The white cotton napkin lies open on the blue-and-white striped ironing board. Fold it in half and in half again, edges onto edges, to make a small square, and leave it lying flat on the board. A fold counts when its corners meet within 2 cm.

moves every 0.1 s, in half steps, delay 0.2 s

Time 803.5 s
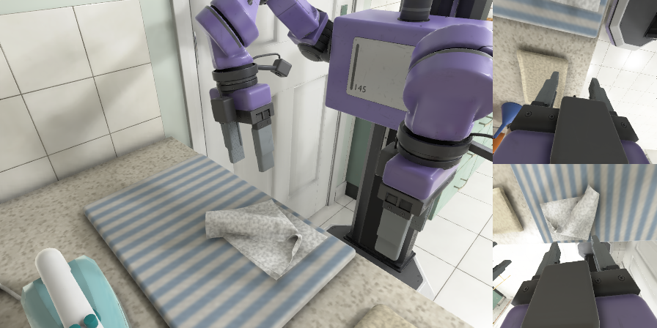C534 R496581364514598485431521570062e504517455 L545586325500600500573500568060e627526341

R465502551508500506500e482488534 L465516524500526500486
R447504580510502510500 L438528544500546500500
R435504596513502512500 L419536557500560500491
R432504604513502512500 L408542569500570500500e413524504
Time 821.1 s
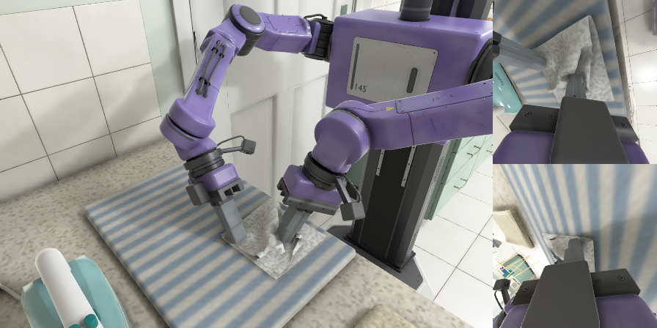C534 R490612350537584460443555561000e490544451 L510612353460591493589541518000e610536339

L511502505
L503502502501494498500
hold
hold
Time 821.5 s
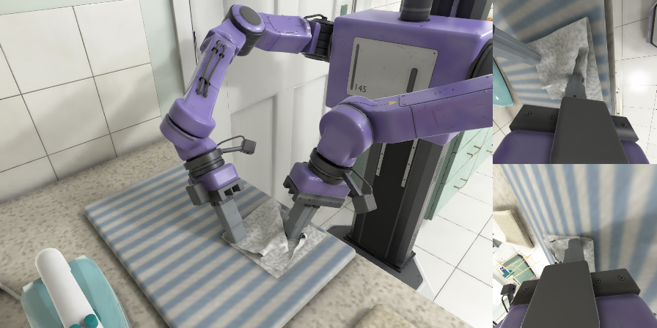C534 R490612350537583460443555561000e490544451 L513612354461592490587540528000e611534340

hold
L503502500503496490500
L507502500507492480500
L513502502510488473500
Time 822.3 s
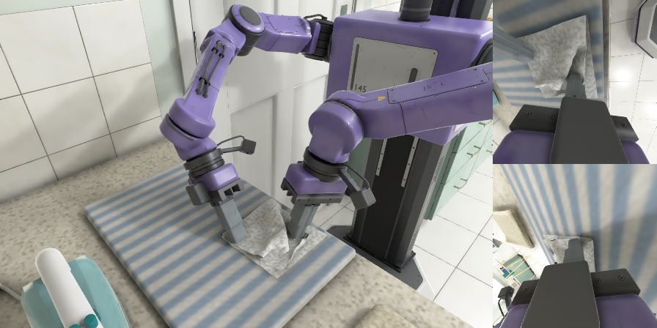C534 R490612350537583460443555561000e490544451 L516612355477597493590524537000e606532342

L520502503507482483500
L514502501505486489500
L508502499502492494500
hold
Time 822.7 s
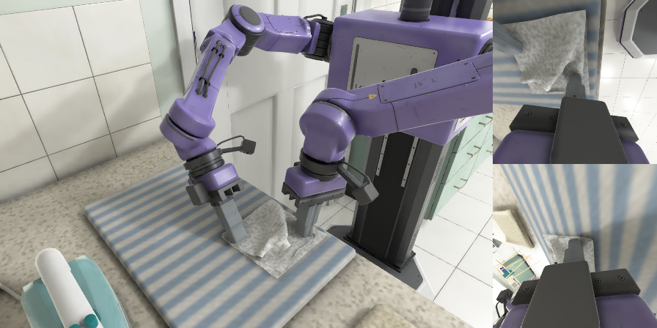C534 R490612350537583460443555561000e490544451 L519612355487599495587513547000e604531344

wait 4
L497502498
hold
hold
hold
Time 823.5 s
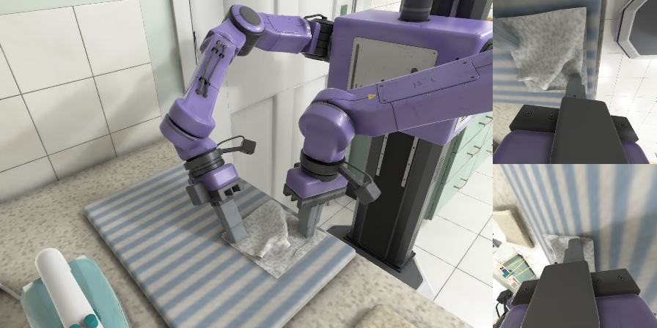C534 R490612350537584460443555561000e490544451 L519612355489599495587512548000e604531344

L511502495501490496500
L522502494501482491500e506498499
L529502494505472489500
L530502500505470489500
L523502502507474490500
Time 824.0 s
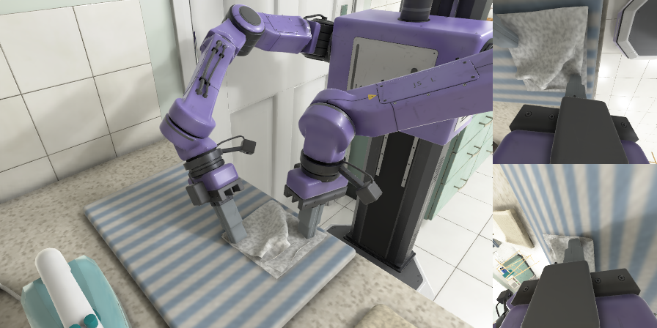C534 R490612350537583460443555561000e490544451 L521612354491599495584510553000e604530344

L516502505506480492500
L509502501504488495500
hold
hold
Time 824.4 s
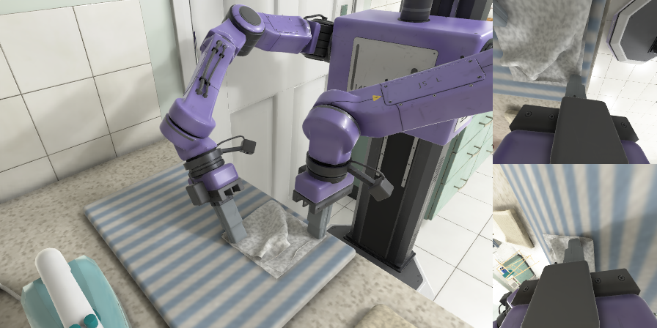C534 R490612350537584460443555561000e490544451 L525613354496600498577504564000e605529344

hold
L500492500
L497482498
L490466490505500504500
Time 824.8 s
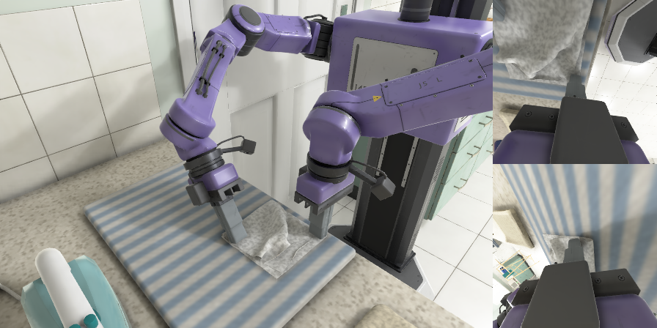C534 R490612350537584460443555561000e490544451 L525612354497600498576504565000e605529344

L478454479511498508500
L460452463519498514500
L444456447527496520500
L434472437532496524500
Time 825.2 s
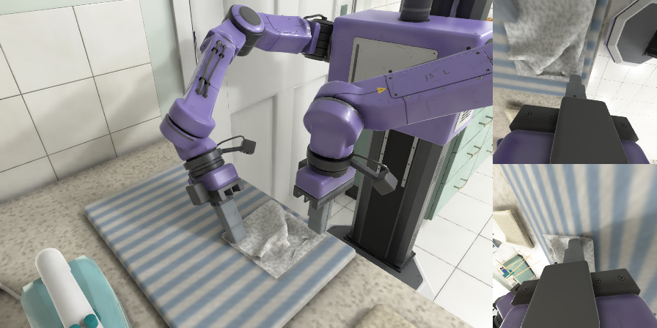C534 R490612350537583460443555561000e490544451 L523606352494600502575503566000e606528344

L431484432536496526500e490562476
L439496441531496522500e484560481
L453502453524498518500e488552486
L470504470
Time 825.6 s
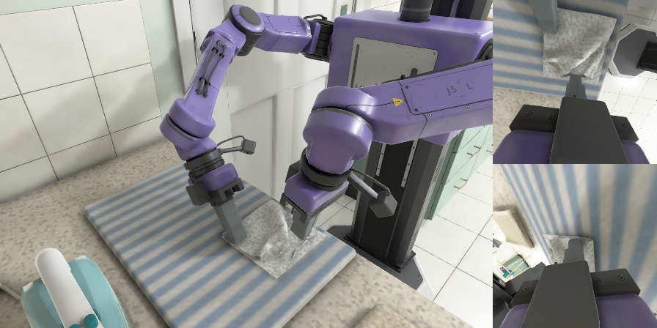C534 R490612350537584460443555561000e490544451 L513603343482596519574500568000e605536341

hold
hold
hold
hold
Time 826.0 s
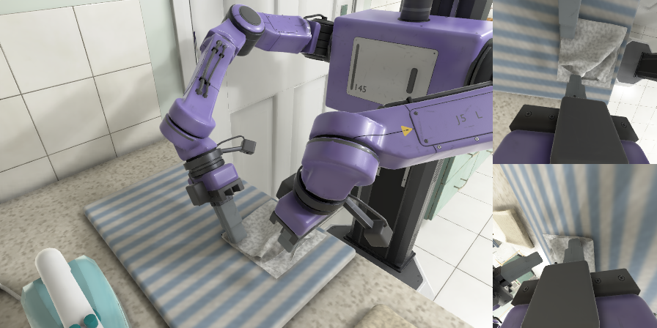C534 R490612350537584460443555561000e490544451 L509603339477594525573500568000e603540340

L497500510494502505500
L496498522486506509500
L495496534481510513500
L496496536478512514500
L501500540473514513500
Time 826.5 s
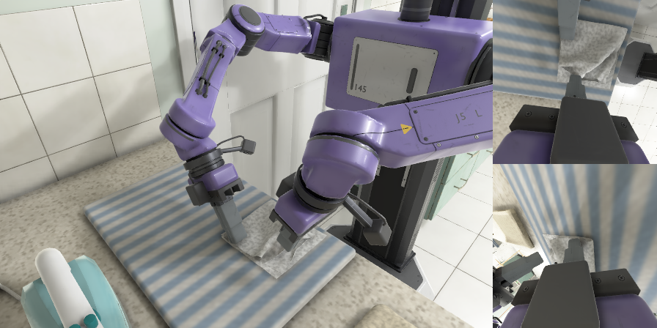C534 R490612350537584460443555561000e490544451 L509603341475594522574504567000e605539340

L506506539469516512500
L512512538463518513500
L516516536462520512500
L517526535461522509500
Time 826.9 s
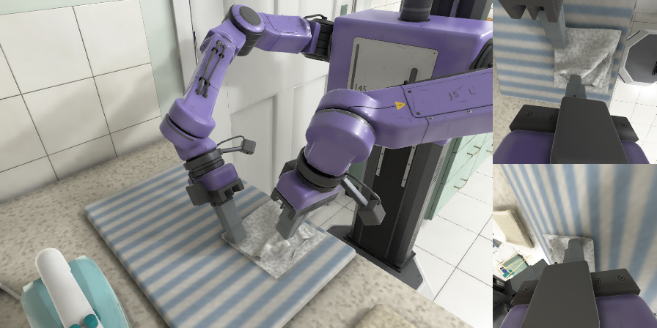C534 R490612350537584460443555561000e490544451 L509603347470595510578519559000e608534341

L516536532465522504500e502484507
L510542524474518501500
L504540515
L501532506
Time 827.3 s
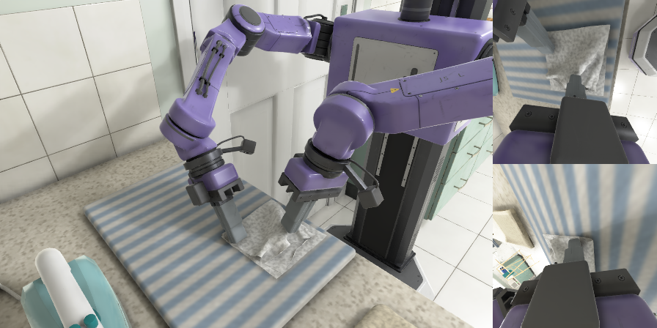C534 R490612350537584460443555561000e490544451 L512607352465594495583533545000e610531342

L502524501
L503514500501498496500
L507508500501494491500
L513504499503488482500
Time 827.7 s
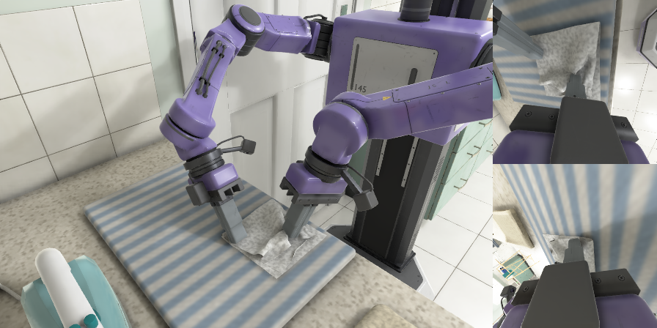C534 R490612350537584460443555561000e490544451 L512611354465593492584535541000e608532342

L520504500505482476500
L527506500508476471500
L531506498510472470500
L535504496510472473500
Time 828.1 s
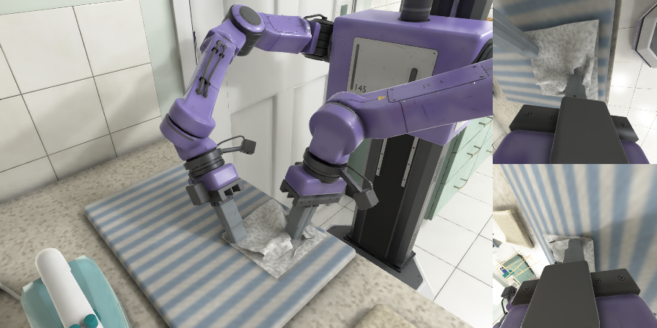C534 R490612350537584460443555561000e490544451 L515612354474596491584527546000e606530344

L534504495509476477500
L525504496506484485500
hold
hold
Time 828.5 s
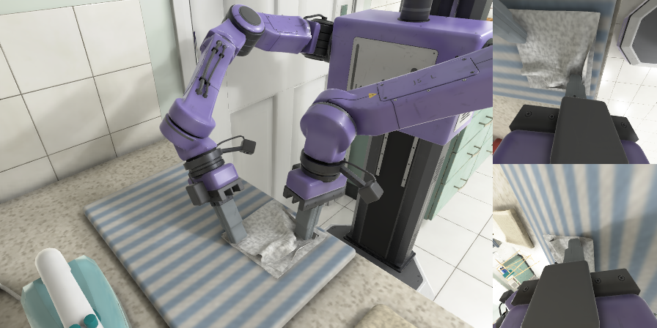C534 R490612350537583459443555561000e490544451 L520612353488599494580513559000e604528345

hold
hold
L504502501504496495500
L510502503505492494500
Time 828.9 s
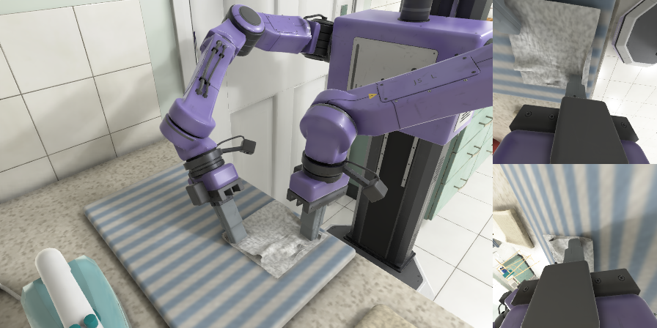C534 R490612350537583460443555561000e490544451 L521612353491599494578511561000e603528345

L515502503506490492500
L512502504505492494500
L509494501504494495500
L502482501504498498500
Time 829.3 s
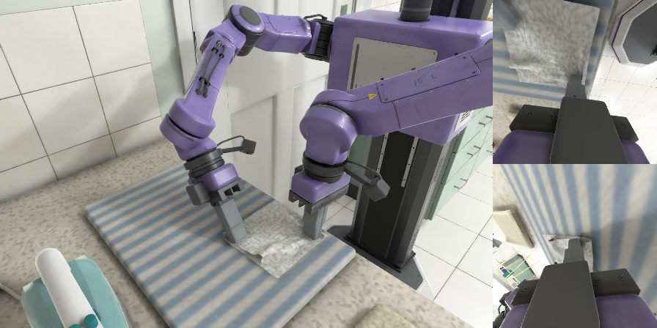C534 R490612350537584460443555561000e490544451 L523612354494600496576507565000e603528346

L487464498511504508500e522508486
L469448492522512521500
L449446475534522528500
L433454459542528531500
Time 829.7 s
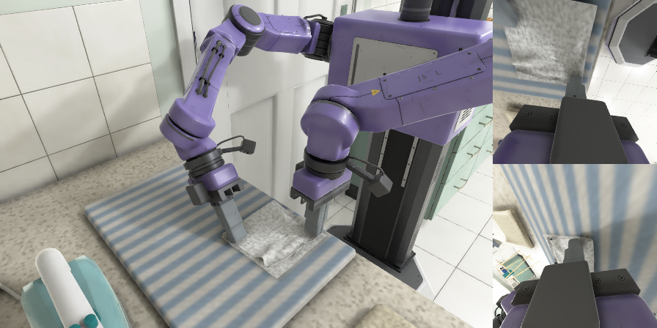C534 R490612350537583459443555561000e490544451 L522608354492600501577505564000e606528344

L421468445546534529500
L414484438547536527500
L418498443538532525500
L428510453530526524500
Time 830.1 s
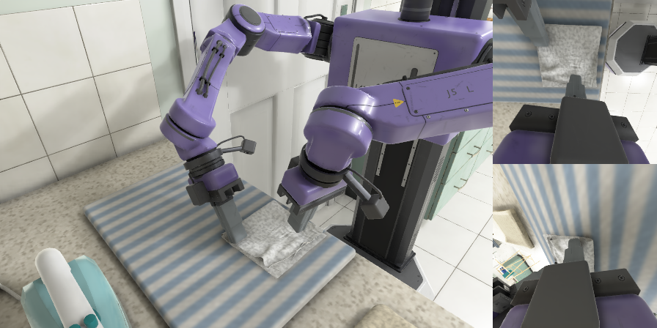C534 R490612350537584460443555561000e490544451 L511602347480594526585504552000e604538340

L446518468517518520500
L463522480509510514500
L480518490504506508500
L489512495
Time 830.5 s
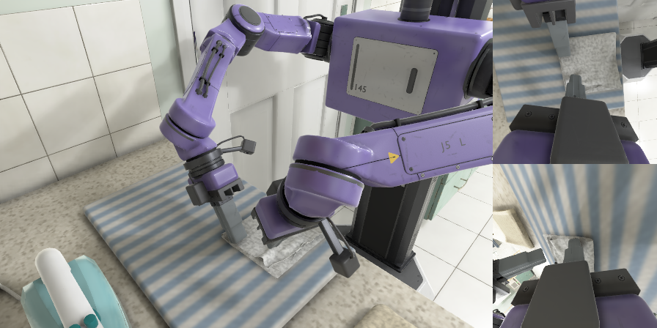C534 R490612350537584460443555561000e490544451 L502604341474587541591507542000e596548342

hold
hold
hold
hold
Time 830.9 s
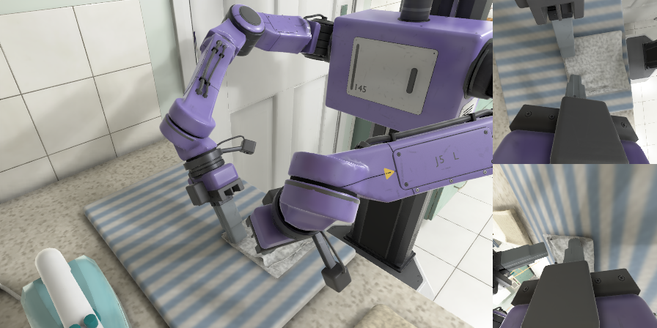C534 R490612350537584460443555561000e490544451 L500605340473587542591508541000e595550342

L502514497500488497500
L505526496499478494500
L506534495498476493500
L505532496498480493500
L501526498
